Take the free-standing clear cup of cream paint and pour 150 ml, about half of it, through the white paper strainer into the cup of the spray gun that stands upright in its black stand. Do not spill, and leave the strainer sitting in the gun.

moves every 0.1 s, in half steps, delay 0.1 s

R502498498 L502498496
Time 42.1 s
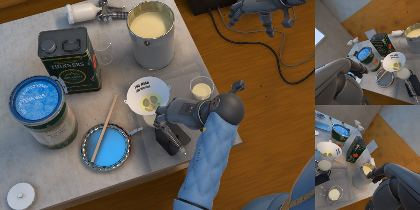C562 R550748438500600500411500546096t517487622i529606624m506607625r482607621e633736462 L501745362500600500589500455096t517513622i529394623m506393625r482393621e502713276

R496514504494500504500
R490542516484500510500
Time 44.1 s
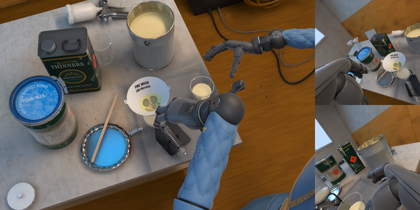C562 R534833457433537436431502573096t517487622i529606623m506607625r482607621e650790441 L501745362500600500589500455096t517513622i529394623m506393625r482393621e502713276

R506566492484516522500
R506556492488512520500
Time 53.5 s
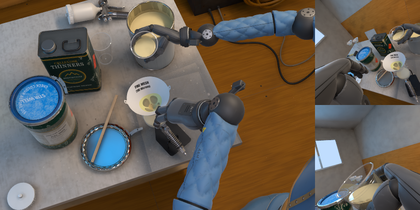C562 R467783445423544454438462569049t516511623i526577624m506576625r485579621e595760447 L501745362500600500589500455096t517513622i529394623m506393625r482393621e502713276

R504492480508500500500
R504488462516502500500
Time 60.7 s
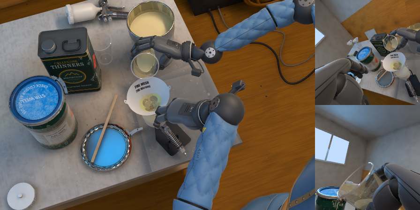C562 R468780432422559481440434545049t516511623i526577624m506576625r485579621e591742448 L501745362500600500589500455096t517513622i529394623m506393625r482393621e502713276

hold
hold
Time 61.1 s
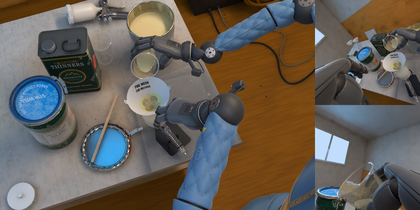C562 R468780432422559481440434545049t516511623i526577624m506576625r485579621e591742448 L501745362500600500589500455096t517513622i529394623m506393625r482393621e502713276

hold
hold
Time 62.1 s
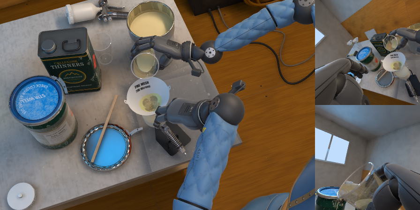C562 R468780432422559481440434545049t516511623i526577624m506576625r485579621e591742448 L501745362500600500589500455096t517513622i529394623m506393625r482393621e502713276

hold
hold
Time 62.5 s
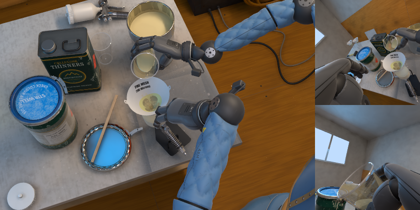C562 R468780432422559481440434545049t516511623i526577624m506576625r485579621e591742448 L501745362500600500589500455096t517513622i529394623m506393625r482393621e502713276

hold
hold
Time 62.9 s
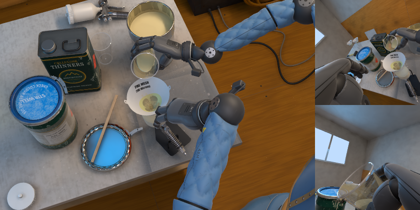C562 R468780432422559481440434545049t516511623i526577624m506576625r485579621e591742448 L501745362500600500589500455096t517513622i529394623m506393625r482393621e502713276

hold
hold
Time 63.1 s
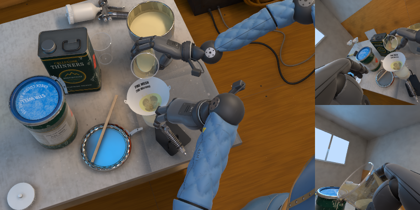C562 R468780432422559481440434545049t516511623i526577624m506576625r485579621e591742448 L501745362500600500589500455096t517513622i529394623m506393625r482393621e502713276

hold
hold
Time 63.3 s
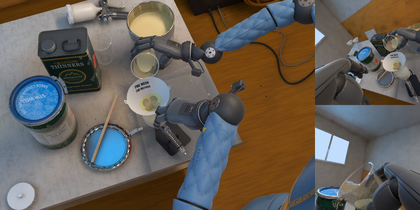C562 R468780432422559481440434545049t516511623i526577624m506576625r485579621e591742448 L501745362500600500589500455096t517513622i529394623m506393625r482393621e502713276

hold
hold
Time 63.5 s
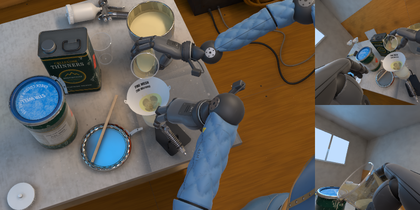C562 R468780432422559481440434545049t516511623i526577624m506576625r485579621e591742448 L501745362500600500589500455096t517513622i529394623m506393625r482393621e502713276

hold
hold
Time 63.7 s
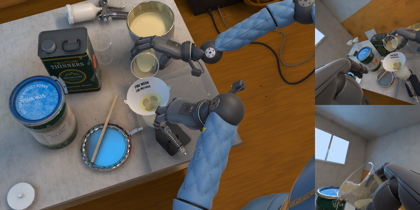C562 R468780432422559481440434545049t516511623i526577624m506576625r485579621e591742448 L501745362500600500589500455096t517513622i529394623m506393625r482393621e502713276

hold
hold
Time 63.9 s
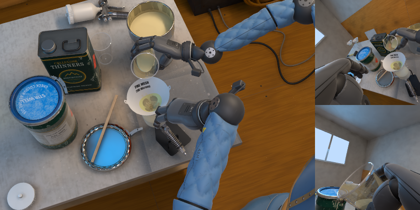C562 R468780432422559481440434545049t516511623i526577624m506576625r485579621e591742448 L501745362500600500589500455096t517513622i529394623m506393625r482393621e502713276

hold
hold
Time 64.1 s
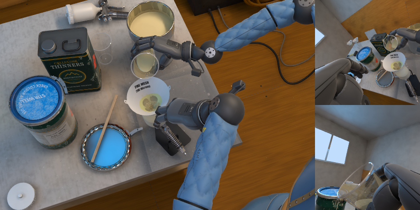C562 R468780432422559481440434545049t516511623i526577624m506576625r485579621e591742448 L501745362500600500589500455096t517513622i529394623m506393625r482393621e502713276

hold
hold
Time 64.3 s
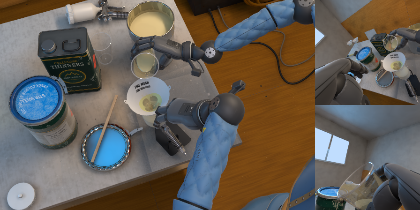C562 R468780432422559481440434545049t516511623i526577624m506576625r485579621e591742448 L501745362500600500589500455096t517513622i529394623m506393625r482393621e502713276

hold
hold
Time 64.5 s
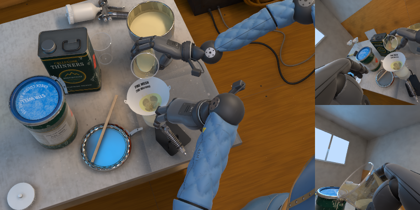C562 R468780432422559481440434545049t516511623i526577624m506576625r485579621e591742448 L501745362500600500589500455096t517513622i529394623m506393625r482393621e502713276

hold
hold
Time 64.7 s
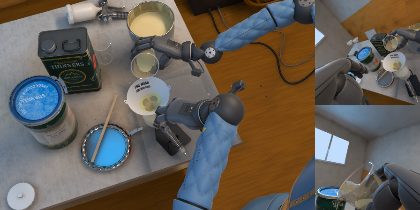C562 R468780432422559481440434545049t516511623i526577624m506576625r485579621e591742448 L501745362500600500589500455096t517513622i529394623m506393625r482393621e502713276

hold
hold
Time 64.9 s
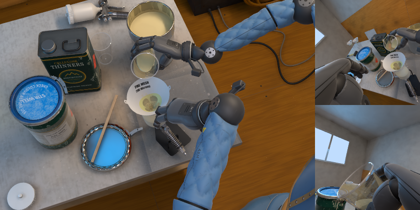C562 R468780432422559481440434545049t516511623i526577624m506576625r485579621e591742448 L501745362500600500589500455096t517513622i529394623m506393625r482393621e502713276

hold
hold
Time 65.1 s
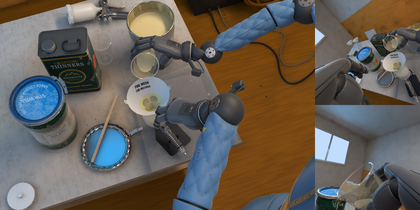C562 R468780432422559481440434545049t516511623i526577624m506576625r485579621e591742448 L501745362500600500589500455096t517513622i529394623m506393625r482393621e502713276

hold
hold
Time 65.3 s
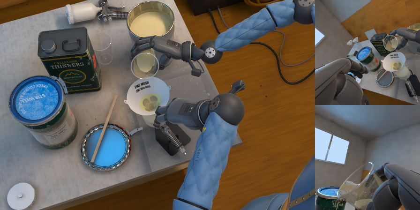C562 R468780432422559481440434545049t516511623i526577624m506576625r485579621e591742448 L501745362500600500589500455096t517513622i529394623m506393625r482393621e502713276

hold
hold
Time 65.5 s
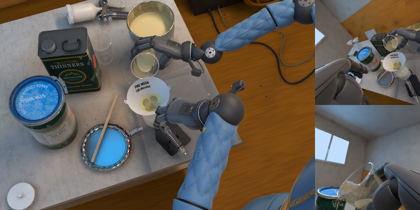C562 R468780432422559481440434545049t516511623i526577624m506576625r485579621e591742448 L501745362500600500589500455096t517513622i529394623m506393625r482393621e502713276

hold
hold
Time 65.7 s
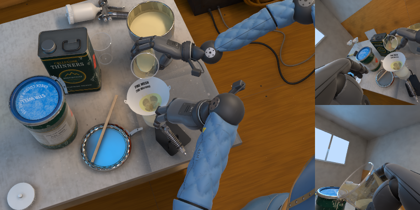C562 R468780432422559481440434545049t516511623i526577624m506576625r485579621e591742448 L501745362500600500589500455096t517513622i529394623m506393625r482393621e502713276

hold
hold
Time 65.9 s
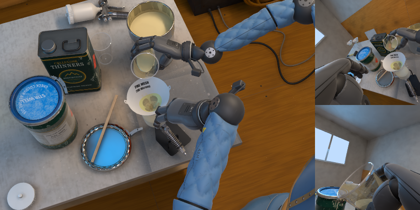C562 R468780432422559481440434545049t516511623i526577624m506576625r485579621e591742448 L501745362500600500589500455096t517513622i529394623m506393625r482393621e502713276

hold
hold
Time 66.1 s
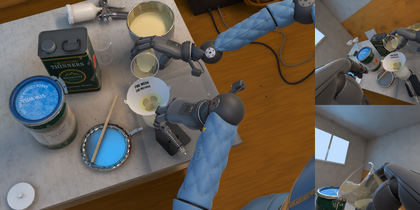C562 R468780432422559481440434545049t516511623i526577624m506576625r485579621e591742448 L501745362500600500589500455096t517513622i529394623m506393625r482393621e502713276

hold
hold
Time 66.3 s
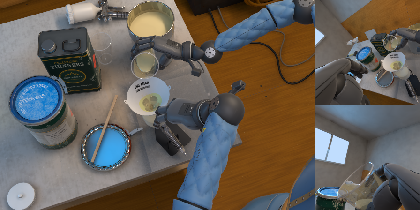C562 R468780432422559481440434545049t516511623i526577624m506576625r485579621e591742448 L501745362500600500589500455096t517513622i529394623m506393625r482393621e502713276

hold
hold
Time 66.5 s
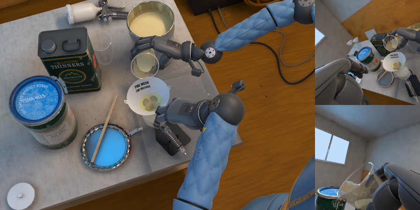C562 R468780432422559481440434545049t516511623i526577624m506576625r485579621e591742448 L501745362500600500589500455096t517513622i529394623m506393625r482393621e502713276

hold
hold
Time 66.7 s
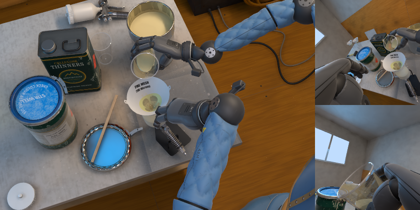C562 R468780432422559481440434545049t516511623i526577624m506576625r485579621e591742448 L501745362500600500589500455096t517513622i529394623m506393625r482393621e502713276

hold
hold
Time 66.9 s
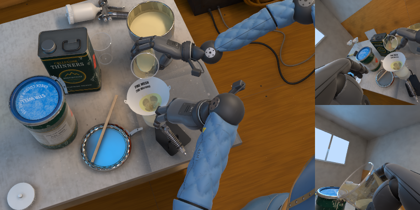C562 R468780432422559481440434545049t516511623i526577624m506576625r485579621e591742448 L501745362500600500589500455096t517513622i529394623m506393625r482393621e502713276

hold
hold
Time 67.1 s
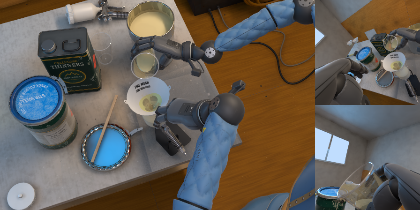C562 R468780432422559481440434545049t516511623i526577624m506576625r485579621e591742448 L501745362500600500589500455096t517513622i529394623m506393625r482393621e502713276

hold
hold
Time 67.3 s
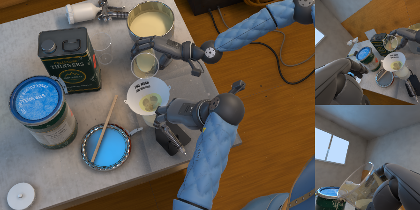C562 R468780432422559481440434545049t516511623i526577624m506576625r485579621e591742448 L501745362500600500589500455096t517513622i529394623m506393625r482393621e502713276

hold
hold
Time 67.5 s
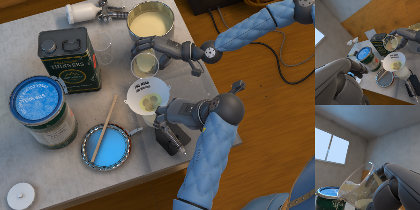C562 R468780432422559481440434545049t516511623i526577624m506576625r485579621e591742448 L501745362500600500589500455096t517513622i529394623m506393625r482393621e502713276

hold
hold
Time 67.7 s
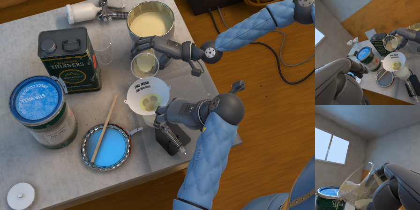C562 R468780432422559481440434545049t516511623i526577624m506576625r485579621e591742448 L501745362500600500589500455096t517513622i529394623m506393625r482393621e502713276

hold
hold
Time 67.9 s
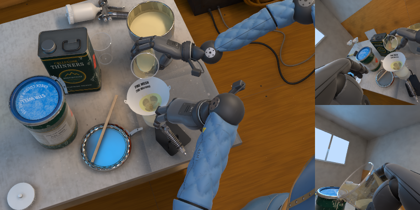C562 R468780432422559481440434545049t516511623i526577624m506576625r485579621e591742448 L501745362500600500589500455096t517513622i529394623m506393625r482393621e502713276

hold
hold
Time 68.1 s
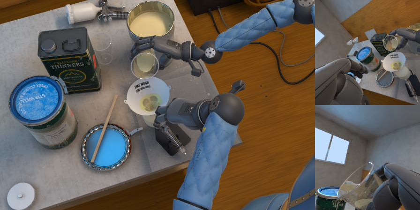C562 R468780432422559481440434545049t516511623i526577624m506576625r485579621e591742448 L501745362500600500589500455096t517513622i529394623m506393625r482393621e502713276

hold
hold
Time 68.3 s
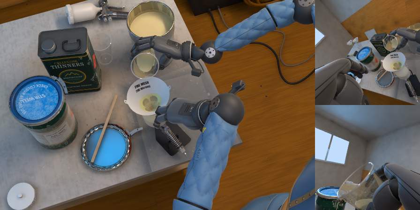C562 R468780432422559481440434545049t516511623i526577624m506576625r485579621e591742448 L501745362500600500589500455096t517513622i529394623m506393625r482393621e502713276

hold
hold
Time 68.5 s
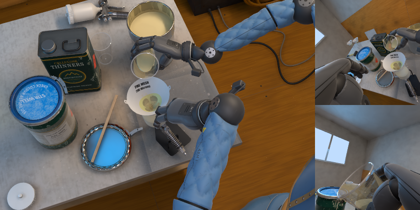C562 R468780432422559481440434545049t516511623i526577624m506576625r485579621e591742448 L501745362500600500589500455096t517513622i529394623m506393625r482393621e502713276

hold
hold
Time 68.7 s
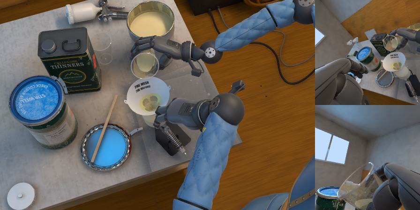C562 R468780432422559481440434545049t516511623i526577624m506576625r485579621e591742448 L501745362500600500589500455096t517513622i529394623m506393625r482393621e502713276

hold
hold
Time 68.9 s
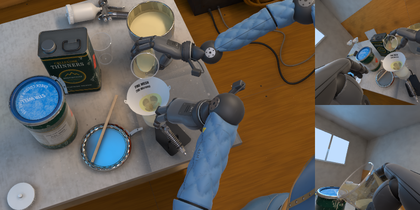C562 R468780432422559481440434545049t516511623i526577624m506576625r485579621e591742448 L501745362500600500589500455096t517513622i529394623m506393625r482393621e502713276

hold
hold
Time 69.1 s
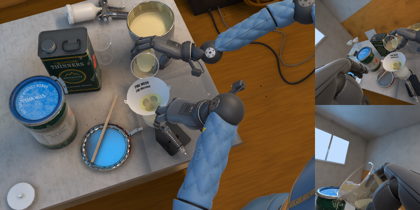C562 R468780432422559481440434545049t516511623i526577624m506576625r485579621e591742448 L501745362500600500589500455096t517513622i529394623m506393625r482393621e502713276

R502498498490500500500
R502502500478500498500
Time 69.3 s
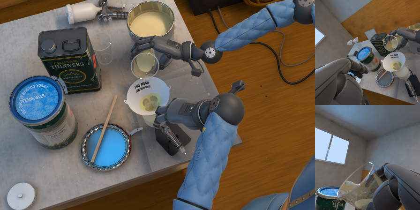C562 R468780431422559479440436547049t516511623i526577624m506576625r485579621e591743448 L501745362500600500589500455096t517513622i529394623m506393625r482393621e502713276

R502500502470500498500
R500494504468498498500
